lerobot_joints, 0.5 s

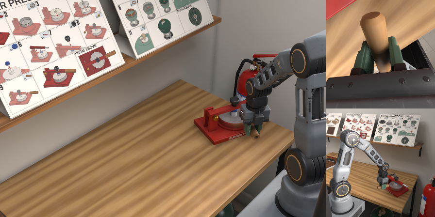R joints 30 10 130 1 40 7, 353 -165 84, 1 0 -100, -61 -80 -1, 28. Torso joints 501. Base. Camera -263 987 1068, 55 -60 -57, -74 -68 0
{"j1.pos": 29.6, "j2.pos": 10.2, "j3.pos": 129.8, "j4.pos": 0.5, "j5.pos": 39.7, "j6.pos": 7.3, "grip.pos": 30, "t1.pos": 501.5, "forward.pos": 0.0, "left.pos": 0.0, "turn_left.pos": 0.0}

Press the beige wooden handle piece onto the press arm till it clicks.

{"j1.pos": 41.9, "j2.pos": 13.8, "j3.pos": 121.9, "j4.pos": 0.2, "j5.pos": 44.0, "j6.pos": 20.5, "grip.pos": 0, "t1.pos": 501.5, "forward.pos": 0.0, "left.pos": 0.0, "turn_left.pos": 0.0}
